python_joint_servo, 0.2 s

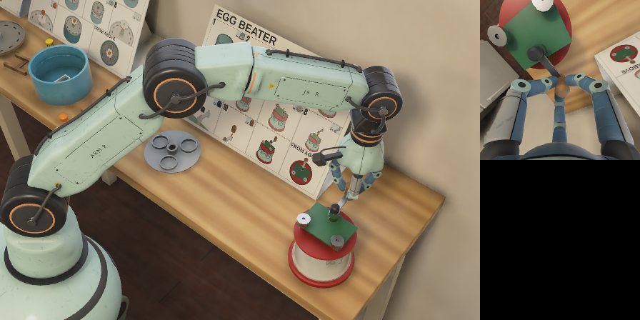R joints 47 36 63 3 78 -76, 391 -434 156, -9 1 -100, 87 48 -7, 12, tips 0 -12 144, 13 9 145, -13 7 144. Torso joints 249. Base. Camera -356 -758 1170, 50 41 -76, 63 -78 0
arm.servo_j([0.818, 0.628, 1.104, 0.058, 1.368, -1.328])
arm.gripper.move(0.012)
arm.move_thumb(0.000, -0.012, 0.144)
arm.move_index(0.013, 0.009, 0.145)
arm.move_middle(-0.013, 0.007, 0.144)
torso.move(0.249)
base.move(0.000, 0.000, 0.000)

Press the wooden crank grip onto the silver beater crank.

arm.servo_j([0.841, 0.598, 1.147, 0.100, 1.322, -1.322])
arm.gripper.move(0.025)
arm.move_thumb(0.001, 0.013, 0.127)
arm.move_index(-0.022, -0.013, 0.115)
arm.move_middle(0.021, -0.013, 0.115)
